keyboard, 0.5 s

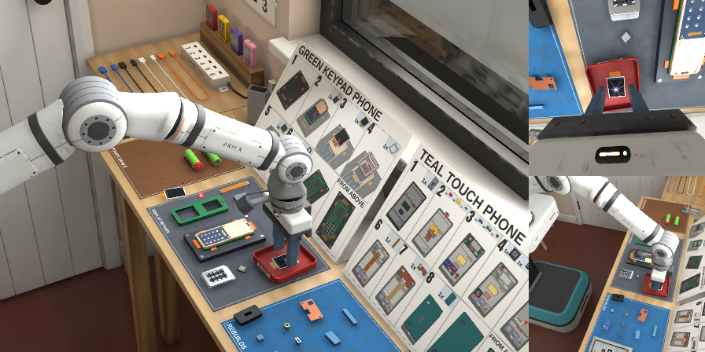R 51 1104 1212, -1 100 0, -46 0 89, 42. Camera 1133, 1 60 80, 100 -1 0

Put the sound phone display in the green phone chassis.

> a74 r17 w71 e3
